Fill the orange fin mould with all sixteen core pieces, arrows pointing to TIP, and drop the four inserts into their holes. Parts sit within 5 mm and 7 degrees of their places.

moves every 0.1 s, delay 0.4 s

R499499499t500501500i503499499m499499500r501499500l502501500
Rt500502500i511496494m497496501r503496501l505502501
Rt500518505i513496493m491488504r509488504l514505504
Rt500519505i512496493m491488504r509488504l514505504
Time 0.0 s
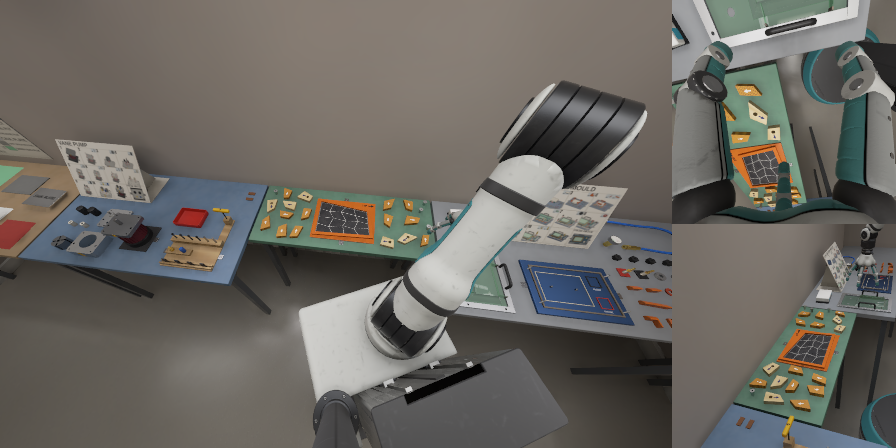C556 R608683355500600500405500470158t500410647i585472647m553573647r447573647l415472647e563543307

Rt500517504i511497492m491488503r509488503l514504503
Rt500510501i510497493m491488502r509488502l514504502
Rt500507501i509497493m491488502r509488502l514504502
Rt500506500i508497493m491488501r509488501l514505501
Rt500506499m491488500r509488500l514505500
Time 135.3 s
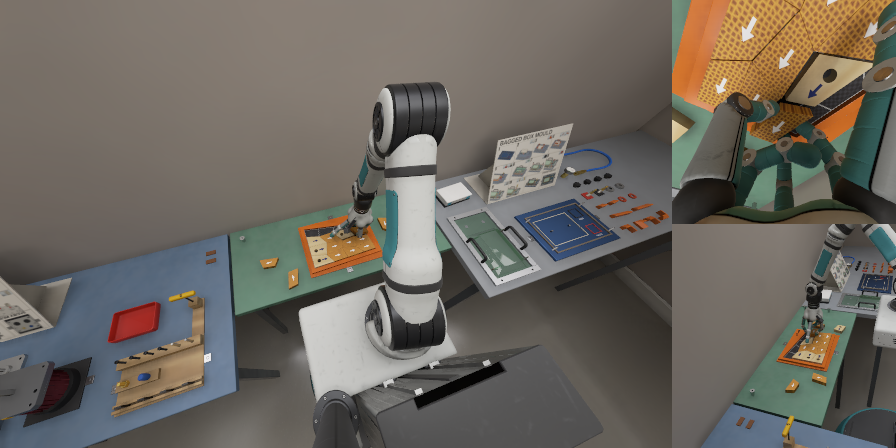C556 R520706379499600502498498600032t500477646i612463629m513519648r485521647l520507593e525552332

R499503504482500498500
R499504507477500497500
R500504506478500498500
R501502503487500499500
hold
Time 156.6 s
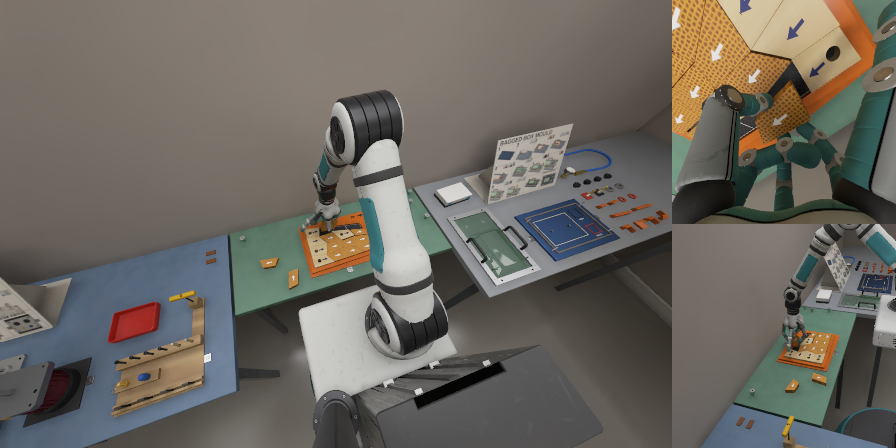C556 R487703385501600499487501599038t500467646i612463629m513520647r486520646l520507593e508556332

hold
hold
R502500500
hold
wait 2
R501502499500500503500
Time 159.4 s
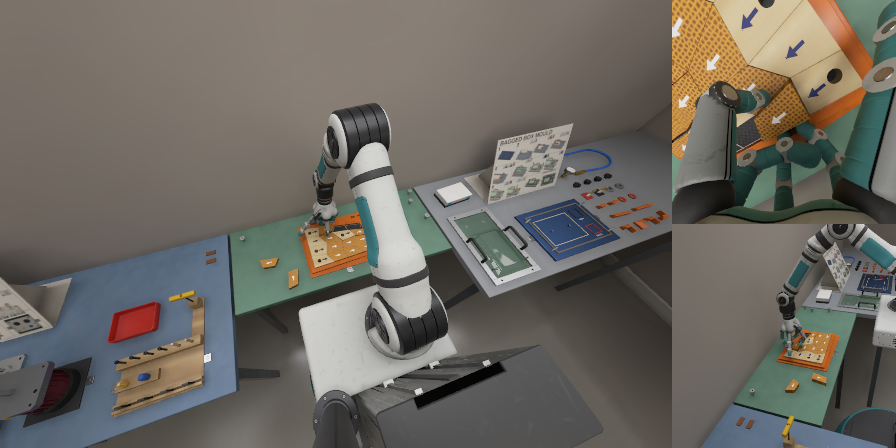C556 R485709384499598482482518597045t500457646i612463629m515519646r486519647l520507593e507565339

Rr499503499
hold
Rr500499500
hold
Rt500499500r501498501
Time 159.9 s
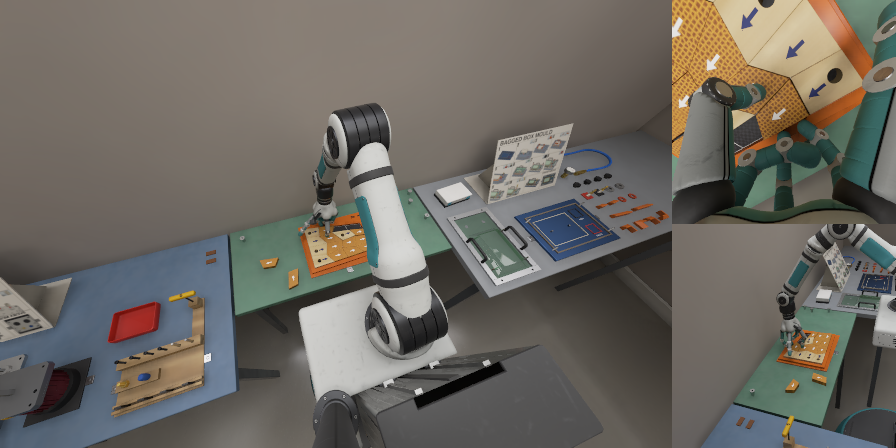C556 R485709384499598482482518597047t500455647i612463629m515520646r486520647l520507593e507565339

R501498500
R501490500
R500483499500499500500
R498483496501495501500
R494488493501489502500
R487493489501478504500
R481496484502469505500
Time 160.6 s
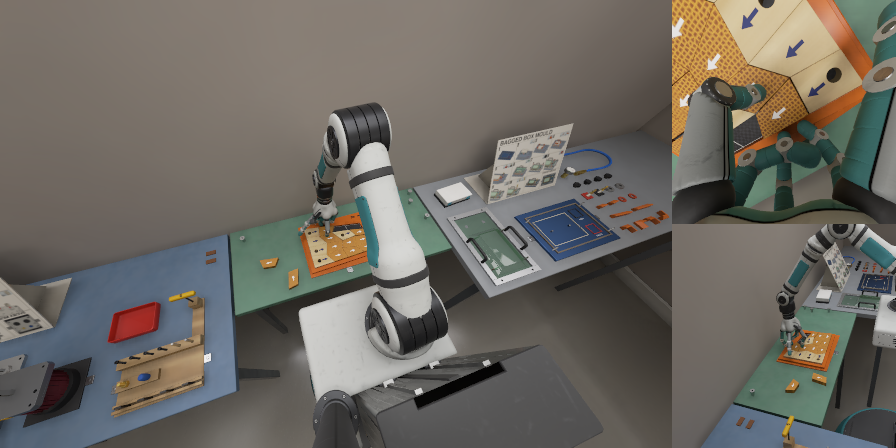C556 R485707384499598482482518597047t500455647i612463629m515520646r486520647l520507593e507564338

R477497481503463506500
R476498480503460506500
R476499480502459506500
R476500480502459506500
R476499480503459505500
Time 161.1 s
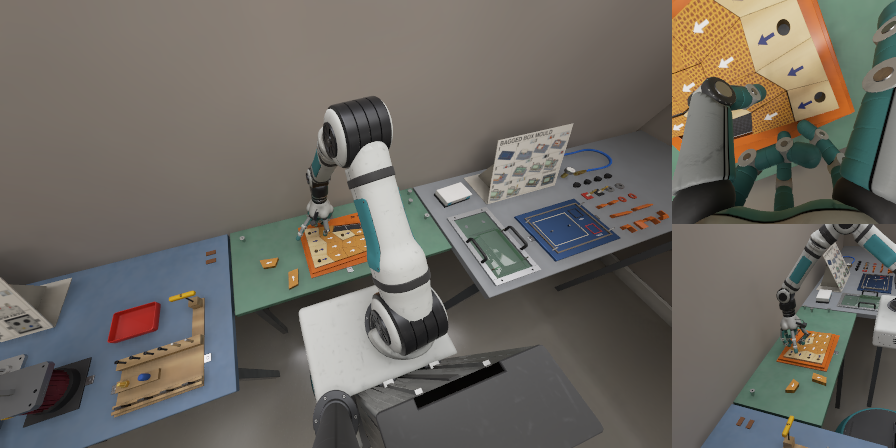C556 R477702378499599484445513583047t500455647i612463629m515520646r486520647l520507593e503558331

R475499480503459505500
R475499479502459505500
R476499480502459505500
R476499480503459504500
R476499480503459503500
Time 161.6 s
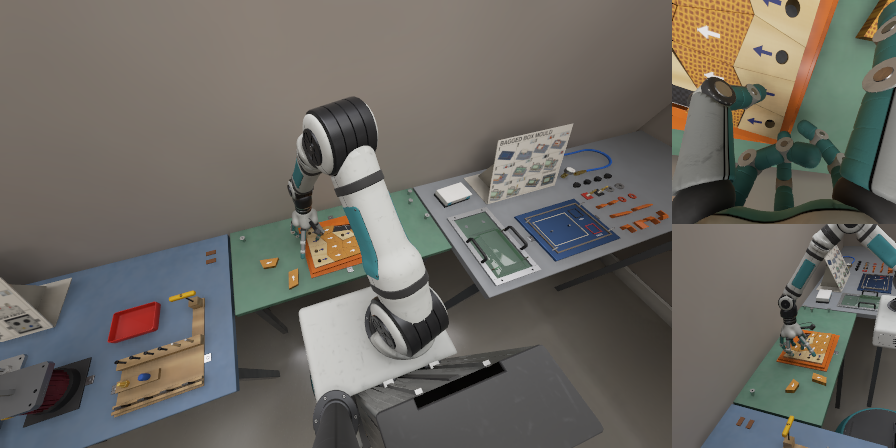C556 R465702369500599488404503528047t500455647i612463629m515520646r486520647l520507593e497556326

R476499479502459503500
R476499480502459503500
R476499480502459502500
R476499480502459502500
R476500480502460502500
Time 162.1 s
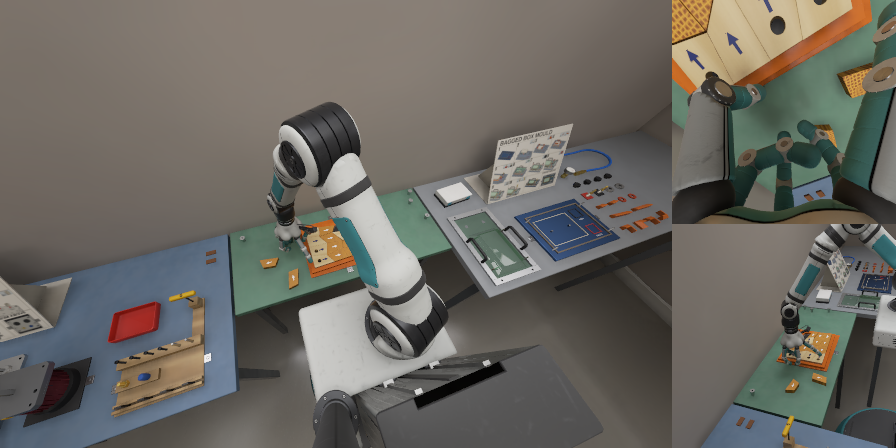C556 R451702358500600493413497452047t500455647i612463629m515520646r486520647l520507593e490555319

R477501480502461502500
R480503483502466501500
R484505486502472501500
R489507491501481501500
R494507494501489500500
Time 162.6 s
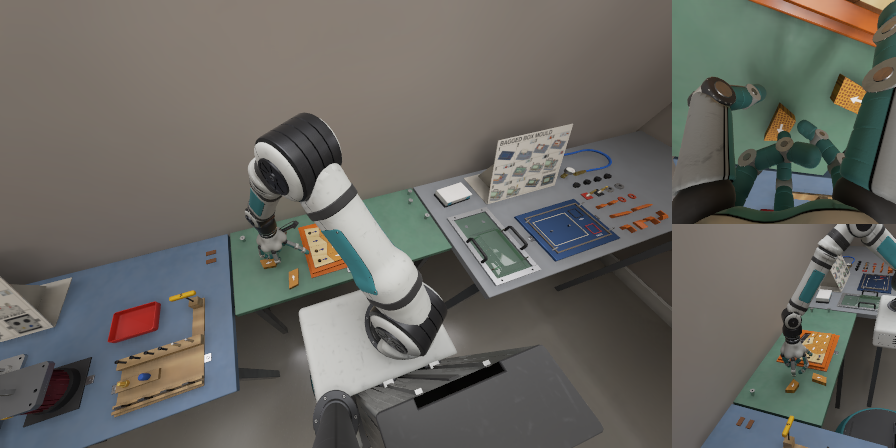C556 R436702346500600498479498402047t500455647i612463629m515520646r486520647l520507593e481556311

R498504497500495500500
hold
hold
R501506500
R501514500
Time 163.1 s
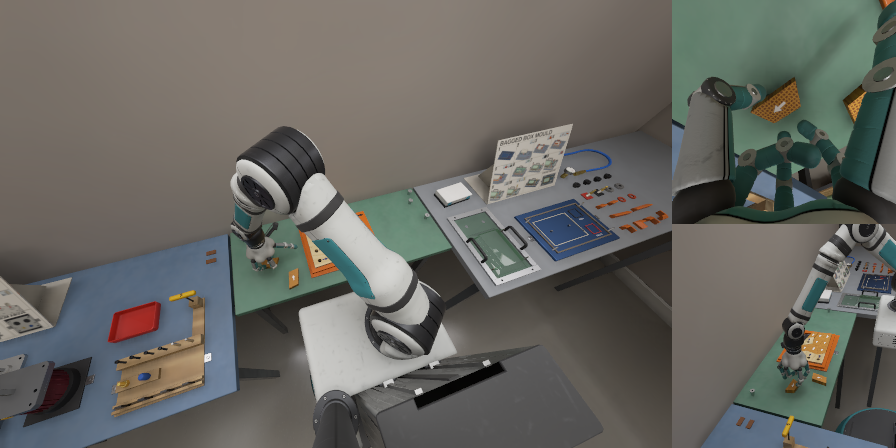C556 R429706341501600500519500402047t500455647i612463629m515520646r486520647l520507593e477559309

R501516500
R501513501
R501507501
hold
hold
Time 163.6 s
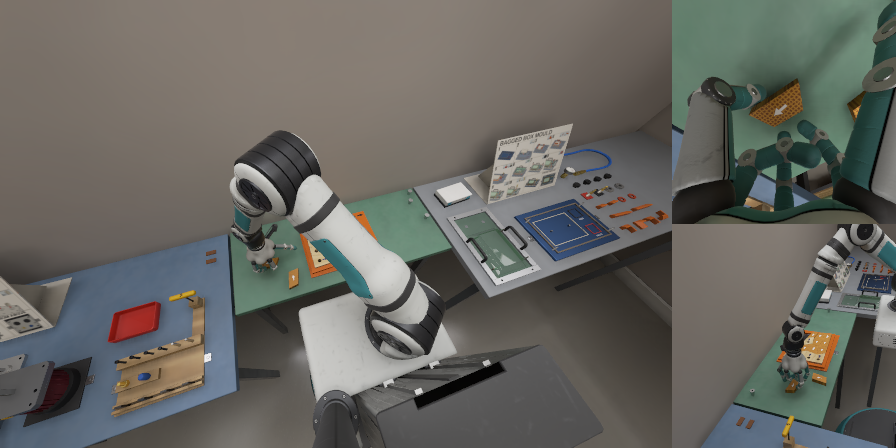C556 R428710341500600500519500402047t500455647i612463629m515520646r486520647l520507593e475562311

hold
Rt500512501
hold
Rt500513501
Rt500510499
hold
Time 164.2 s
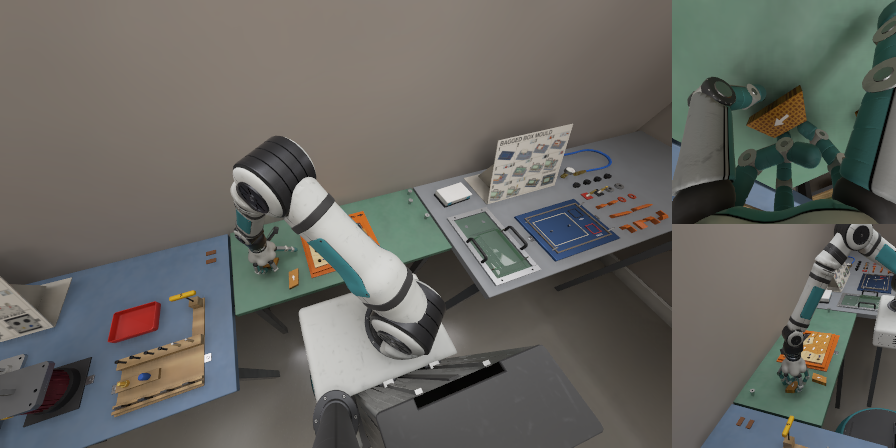C556 R428713342500600500519500402047t500456647i612463629m515520646r486520647l520507593e474564312

Rt500505499
Rt500506498m499499501r500499499
Rt500507497m498498501r500498499
Rt500508497m498497501r500497499
Rt500507497m498495499r500495498
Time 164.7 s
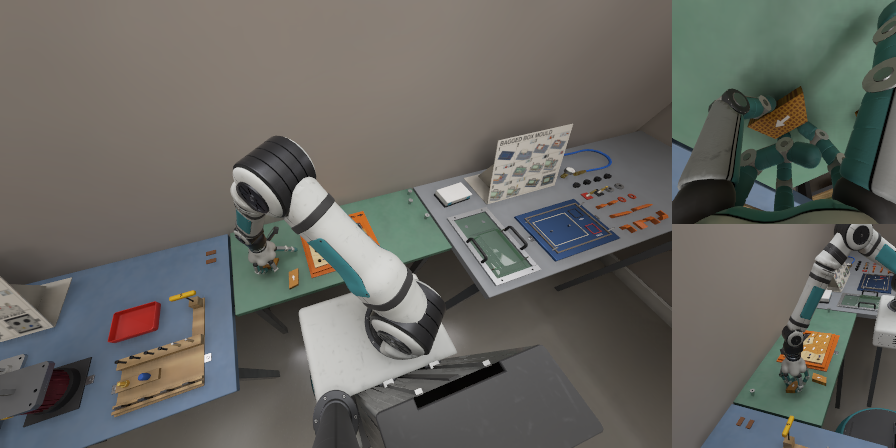C556 R428713342500600500519500402037t500471647i612463629m515520646r486521647l520507593e474564312

Rm498493498r500494498
Rm499493497r501492497
R501498499
R501493500
R502486500501501500500
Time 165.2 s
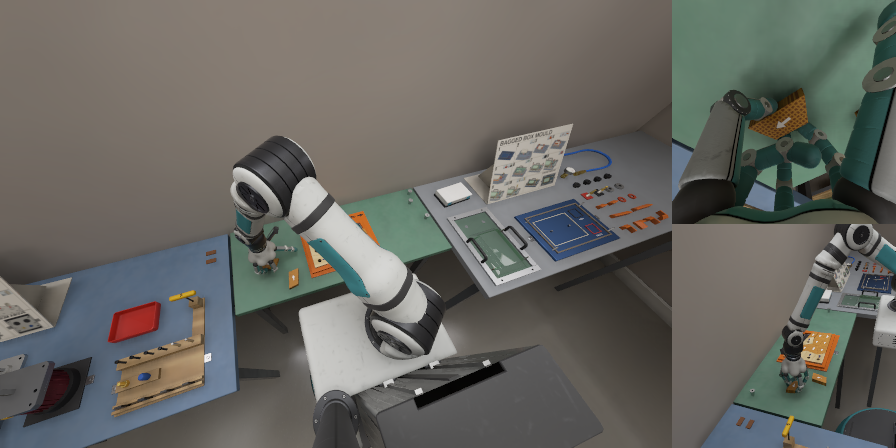C556 R428713342500600500519500402036t500474647i612463629m514521648r485521647l520507593e474563312

R506477502501505500500
R511472505500512501500
R519477511500523501500
R527487515500532500500
R532494518501538500500
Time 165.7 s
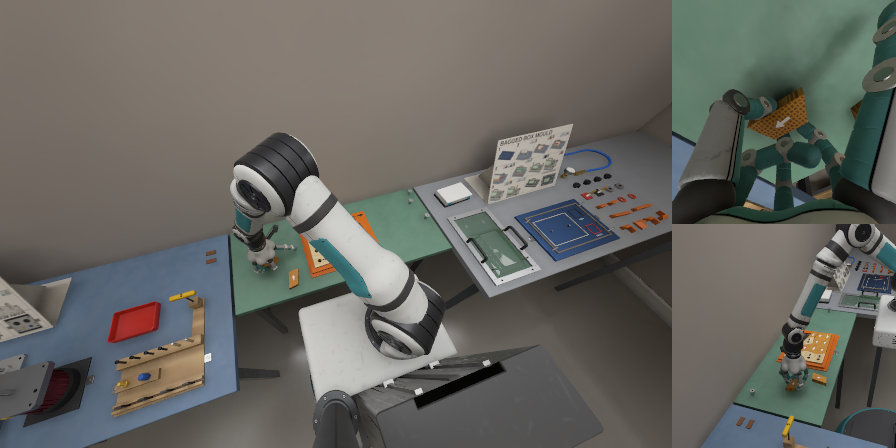C556 R429707342500600501516500401035t500473647i612463629m514520647r485520646l520507593e477560310

R534498519501540500500
R534499520501541500500
R535499520501542501500
R535499519501542501500
R534499520501541501500
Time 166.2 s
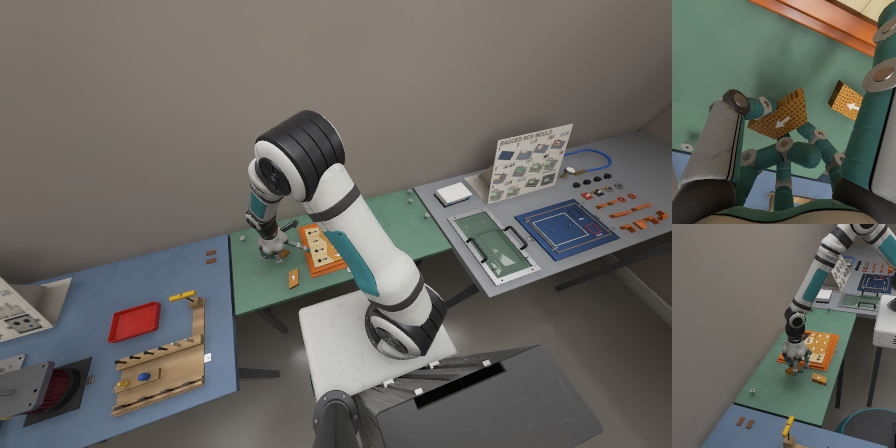C556 R441701349500600501464501407035t500473647i612464629m514520647r485520646l520507593e485554311

R534499520500541501500
R535499520500542501500
R535499519501542501500
R534499519501541501500
R534499520501541501500
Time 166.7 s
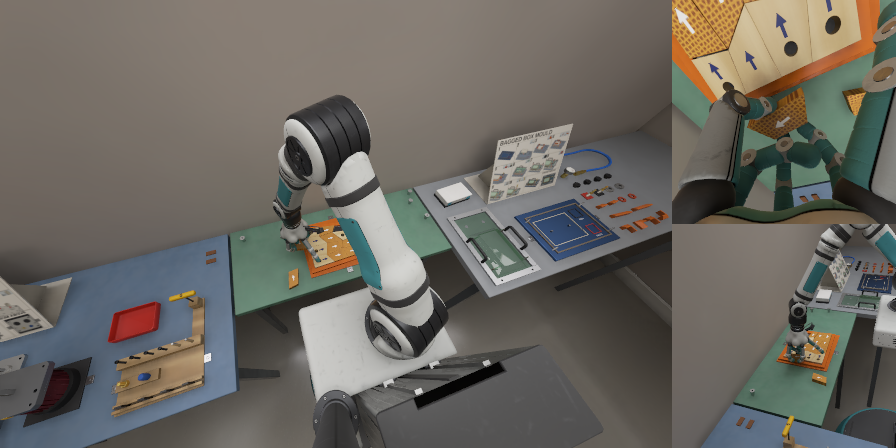C556 R460701361499600503408500460035t500473647i612464629m514520647r485520646l520507593e494551317

R535499520501542501500
R535499520501542501500
R534499520501541502500
R534500519501541502500
R533501518500540502500
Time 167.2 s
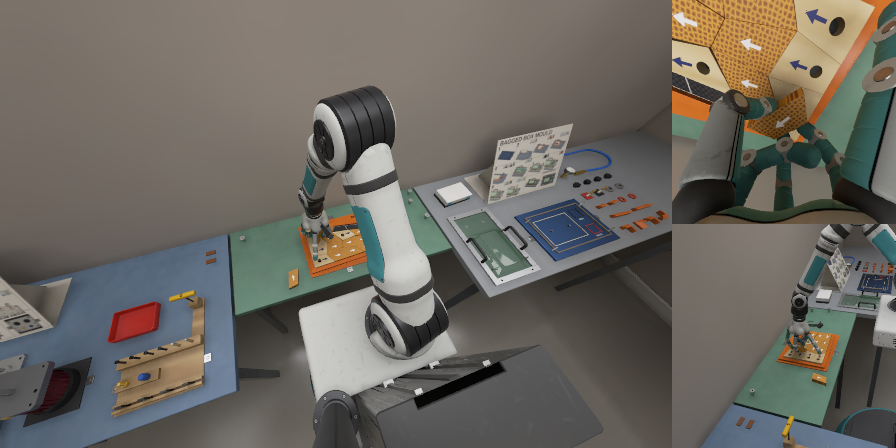C556 R478701372499600504407498537035t500473647i612464629m514520647r485520646l520507593e503551323

R529503516500535502500
R524505513501528501500
R516506509501519501500
R510506505500511501500
R505504502500505500500
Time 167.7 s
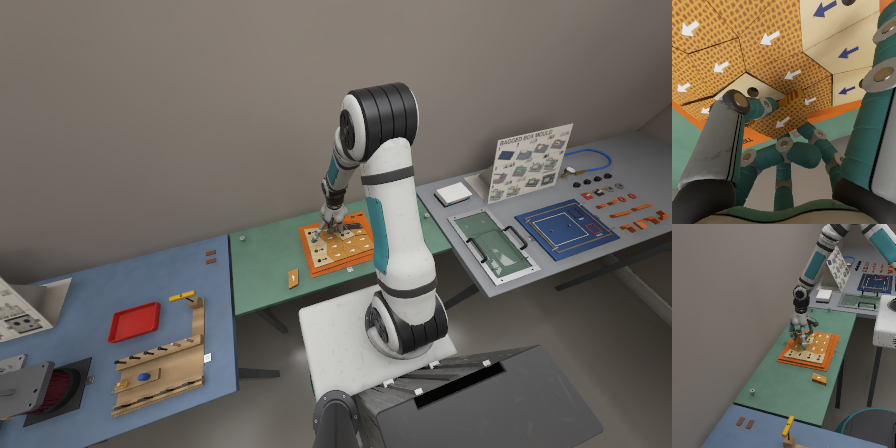C556 R496701383499600505460495591035t500473647i612464629m514520647r485520646l520507593e512551328

hold
hold
hold
R501502499499500500500
R500505499
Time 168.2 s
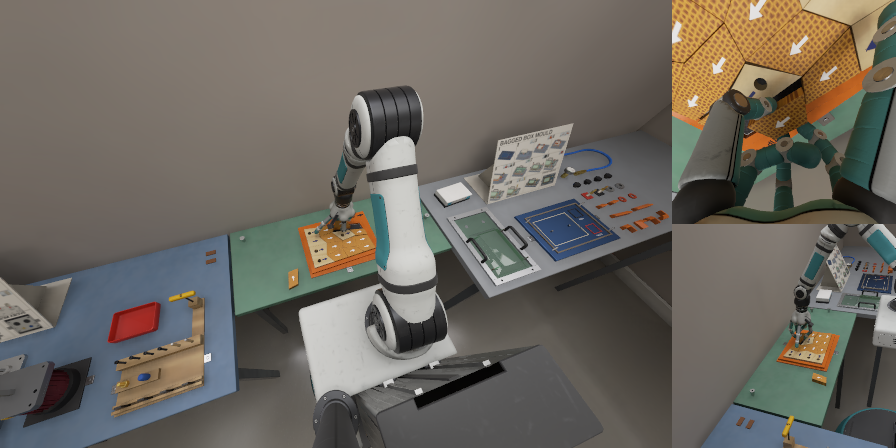C556 R502704386499600506485494599035t500473647i612463629m514520647r485520646l520507593e516554332

R500506500499499500500
R500504500
R500501498
R499500496
R499499496
R499500498499500500500
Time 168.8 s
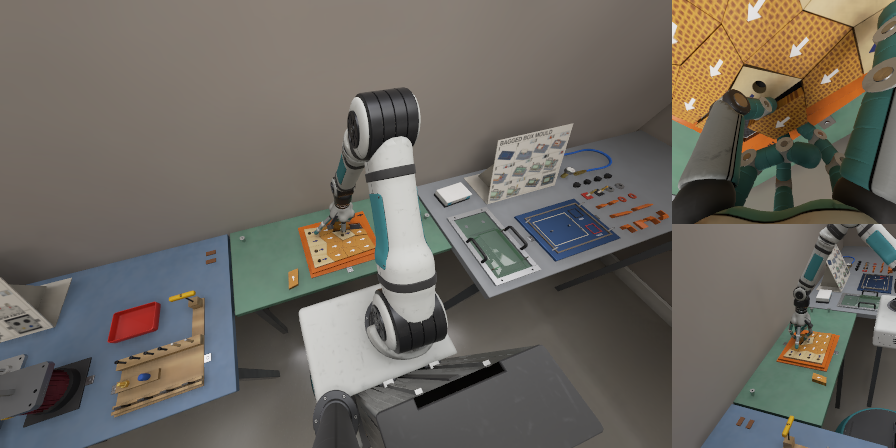C556 R502707386499600504484496599035t500473647i612463629m514520647r485520646l520507593e515556334

R500501501493500499500
R500502503486500498500
R500503504483500498500
R501503504484500498500
R501502502490500498500
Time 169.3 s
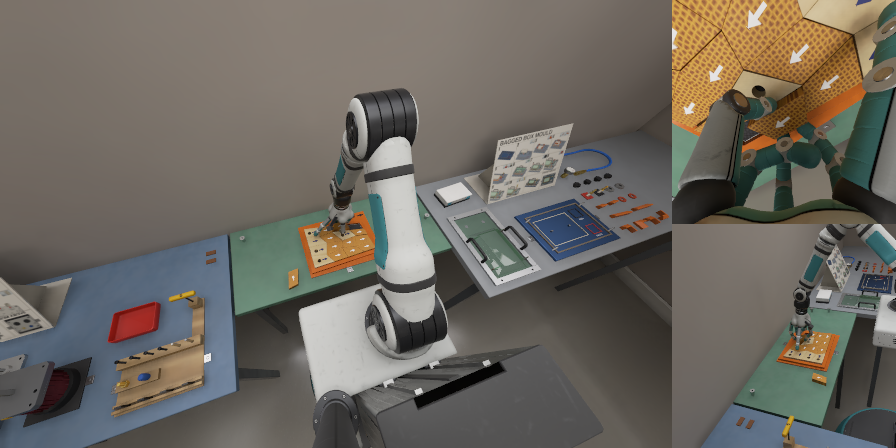C556 R501707385499600504484496599035t500473647i612463629m514520647r485520646l520507593e515556334

R501500500
Rt500501500m501500499r501500500
Rt500502500m502500499
Rt500489500m502499498r502500501
Rt500492497
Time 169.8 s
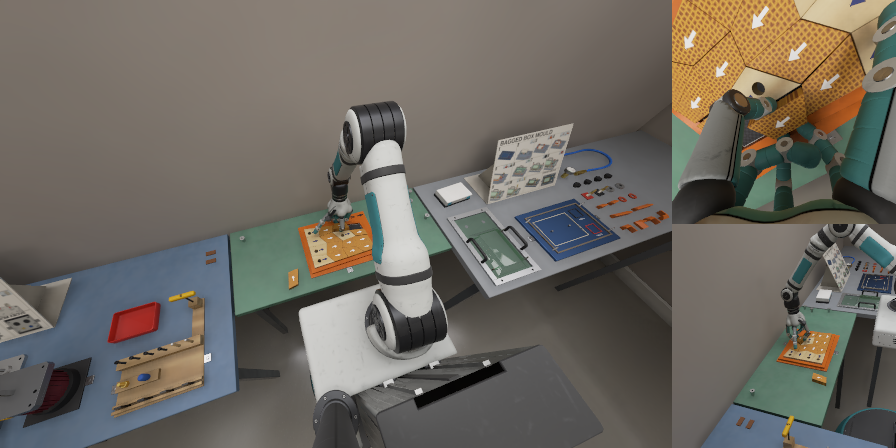C556 R501709386503598479484522596035t500473647i612463629m514520647r485520646l520507593e514565341

Rt500492497m500498499r501498500
Rt500493499m499500501
Rt500496501r499499499
Rr499500500
Rt500501501r499501500
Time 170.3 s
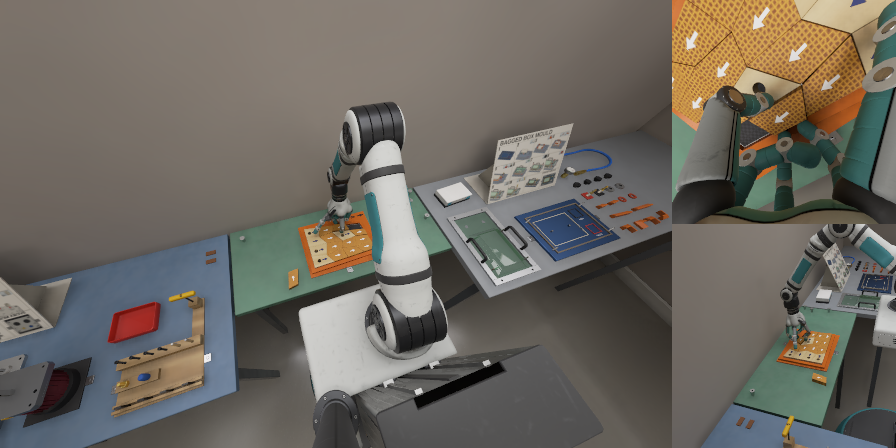C556 R501709386504598478484522596040t500465646i612463629m516519645r487520647l520507593e514565342

hold
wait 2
R501490500
R500482498500500501500
R496483493501496502500
R491489486501491502500
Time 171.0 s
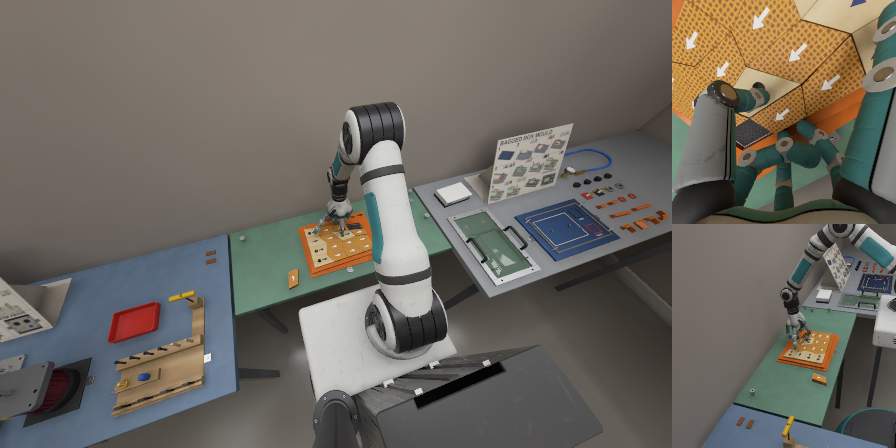C556 R501709386504598478484522596042t500461646i612463629m515519646r486519647l520507593e514565342

R481493475502482504500
R472495464503474505500
R467497457503470506500
R464499454503467506500
R464500453504466506500
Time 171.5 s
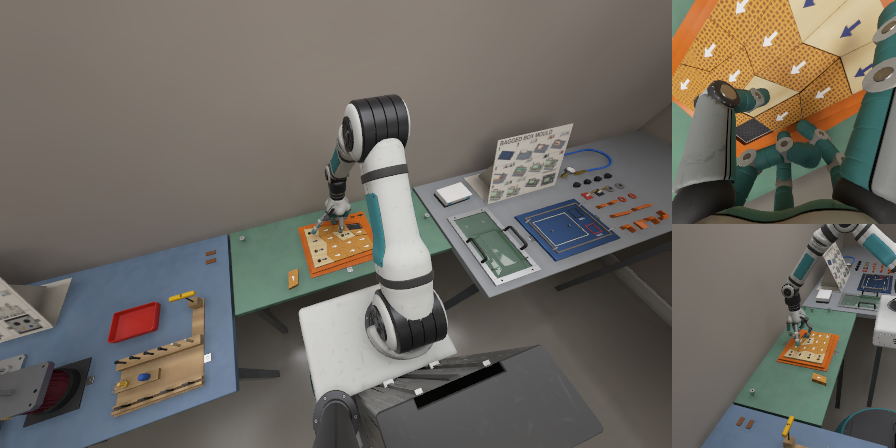C556 R496702380503598481469519593042t500461646i612463629m515519646r486520647l520507593e512558335

R464499454504467506500
R465499454504467505500
R465499454504466504500
R465500454504467503500
R466501456503468503500
